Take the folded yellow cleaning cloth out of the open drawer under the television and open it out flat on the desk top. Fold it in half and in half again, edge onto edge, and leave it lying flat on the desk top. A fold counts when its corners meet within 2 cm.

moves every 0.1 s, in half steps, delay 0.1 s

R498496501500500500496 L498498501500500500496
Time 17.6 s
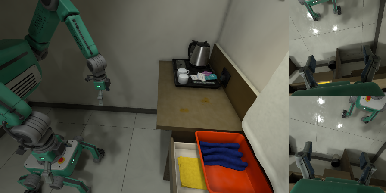C540 R419638313500600500506500600116e379508315 L441636408500600500506500600116e397517444

L494494507500502500500
R500498500500500500484 L490490518500506500484
R502498499 L481480539500512500500
R504498499500500500473 L467472560500518500474
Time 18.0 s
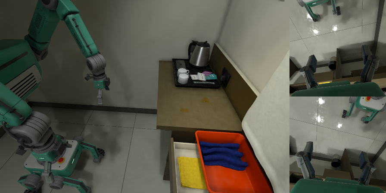C540 R419638313500600500506500600106e379508315 L440635411500600500509500600104e397517445

R504496499 L460466575500524500500
R504496499498500500486 L456464582500526500486
R504496499 L455462584500526500500
R507498497500500500486 L455462584500526500486
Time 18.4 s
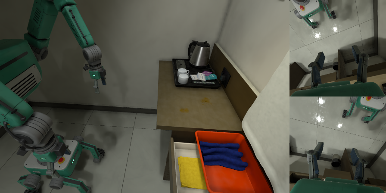C540 R421638312500600500506500600075e379509315 L432628426500600500526500597074e390510458

R507498497 L456462582500526500500
R505498497500500500495 L459464579502526500495e451488585
R503498497 L467470562502520500500
L475480543502514500500
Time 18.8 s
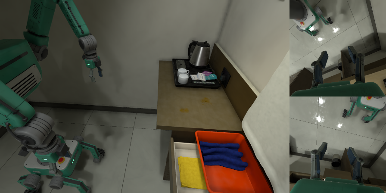C540 R422638312500600500506500600058e380509314 L423621443501600499543500590058e378505476

R500498498 L486488523502508500500
R500498498
hold
hold
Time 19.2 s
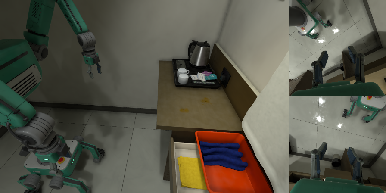C540 R423638312500600500506500600059e381510314 L421619447500600500548500588058e373504483

hold
hold
L499496498
R497496497 L497494497
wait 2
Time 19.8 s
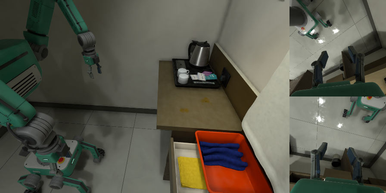C540 R423638311500600500506500600059e381509314 L421619447500600500548500588058e373504483

L498496500
R498496500
hold
B504502500
B512505500
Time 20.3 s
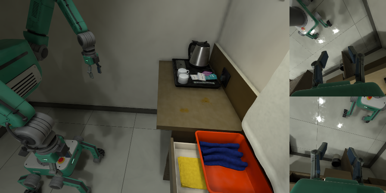C540 R423637311500600500506500600059e380509314 L421619447500600500548500588058e373504483

B521509500
B528512499
B535515499
B543518499
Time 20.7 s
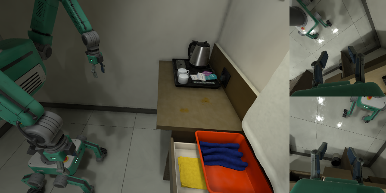C540 R430638313500600500506500600059e388509317 L428619449500600500548500588058e381504485

B549520500
B554522499
B558524499
B562526499
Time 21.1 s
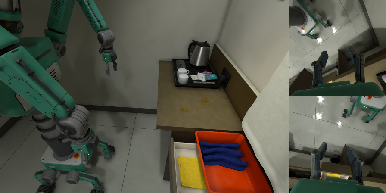C540 R450637321500600500506500600059e408509324 L449619456500600500548500588058e401504492

B565528499
B567528499
B568528499
B568528499
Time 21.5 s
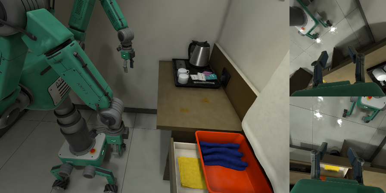C540 R477638330500600500507500600059e435509333 L476619465500600500548500588058e429504502

B566528499
B564527499
B560525499
B555523499
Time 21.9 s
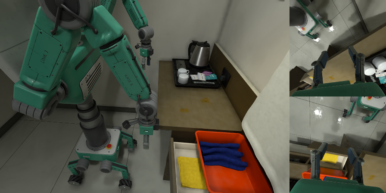C540 R506637340499600500507500600059e464509343 L505619475500600500548500587058e458504511

B551521499
R495498497500500498500 B545519499
B539517499
B531514500
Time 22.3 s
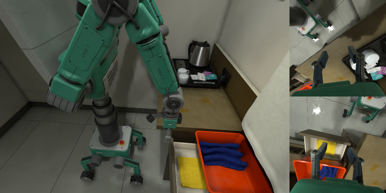C540 R528637347500600500507500600059e486509350 L528619482500600500549500587058e480504519

L495496497500500500500 B524510500
B516506500
B508503500
hold
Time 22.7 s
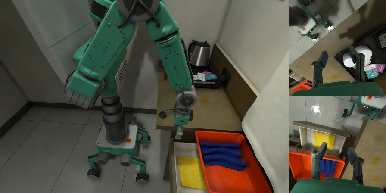C540 R539637351500600500507500600059e497509354 L539619486500600499549501587058e492504522

hold
hold
hold
hold
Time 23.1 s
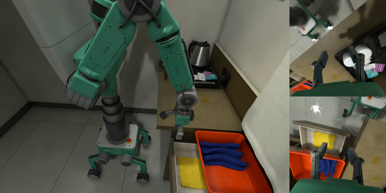C540 R539637350500600500507500600059e497509354 L539619486500600500549500587058e492504522

hold
L498496500
hold
hold
hold
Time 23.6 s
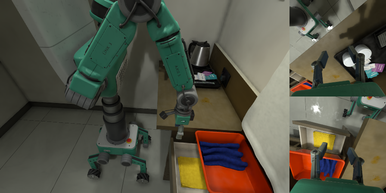C540 R539637351500600500507500600059e497509354 L540619486500600500549500587058e492504523

R504508493
R510520486500500498487
R519542474
R527558465499502496476
R529572464499502494500
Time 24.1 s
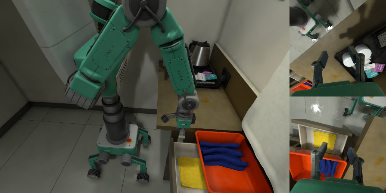C540 R542642348501600500507500600053e502513352 L539619486500600500549500587058e492504523

R526576469499500494494
R517576479499500496500
R511574490499500496500
R507574496
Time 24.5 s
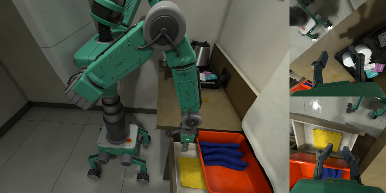C540 R547658342504600500508500600030e514525346 L540619486500600500549500587058e492504523

R504572499
R502568500
R502560500
R500544500
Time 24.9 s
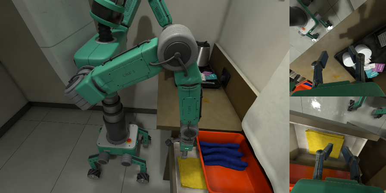C540 R549674341505600499508500600030e522538345 L540619486500600500549500587058e492504523

R500526500
R498510500
hold
hold
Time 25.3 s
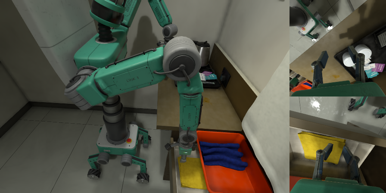C540 R549681341505600499508500600030e525545344 L540619486500600500549500587058e492504523

R500504500
R502514500
R504526501
R506532501
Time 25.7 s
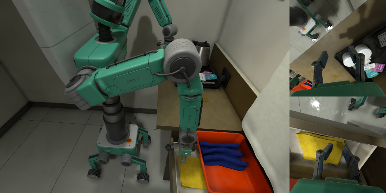C540 R550684341505600499508500600030e526546344 L539619486500600500549500587058e492504523

R506530499500502498500
R502520499
R500508500
R500500500500500500500
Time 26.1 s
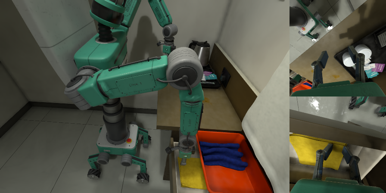C540 R551689341506600500509500600030e528552344 L540619486500600500549500587058e492504523

hold
R498498500
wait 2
R498500500
hold
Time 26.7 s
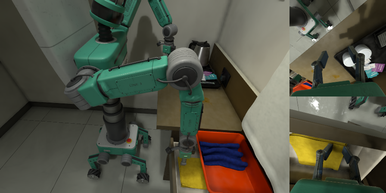C540 R551690341505600500509500600030e529553344 L540619486500600500549500587058e492504523

R498502500
hold
R498500500
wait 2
R498500500500500500495
R498500500500500500490
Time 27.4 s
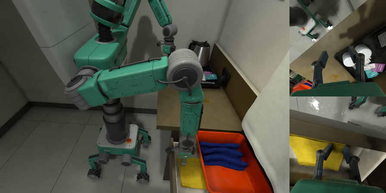C540 R551690341505600500509500600030e529553344 L540619486500600500549500587058e492504523

R498498500500500500490
R498498500500500500490
R498498500500500500490
R498498500500500500490
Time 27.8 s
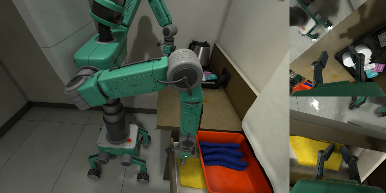C540 R551691341505600499509500600020e529553344 L540619486500600500549500587058e492504523

R498498500500500500491
R500498500500500500495
R498498500
hold
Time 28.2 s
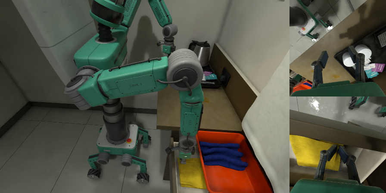C540 R551691341505600499509500600005e529553344 L540619486500600500549500587058e492504523

hold
R500496500
R500488500500500498490
R498476500
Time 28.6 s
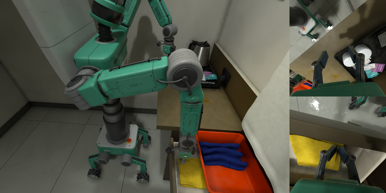C540 R551690341505600499509500600005e529553344 L540619486500600500549500587058e492504523

R494460499
R494450499
R494454501500498502500
R496466501
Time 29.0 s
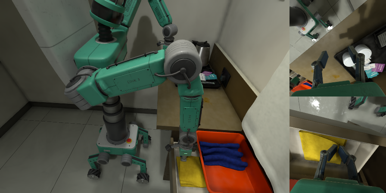C540 R550682341506600499509500600005e526547344 L539619486500600500549500587058e492504523

R498482500
hold
hold
hold
R496484501502500500500
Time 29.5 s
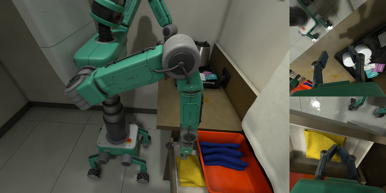C540 R550679341505600499508501600005e525543345 L540619486500600500549500587058e492504523

R496466501
R494438499501500502500
R492416500501500504500
R492402500501500506500
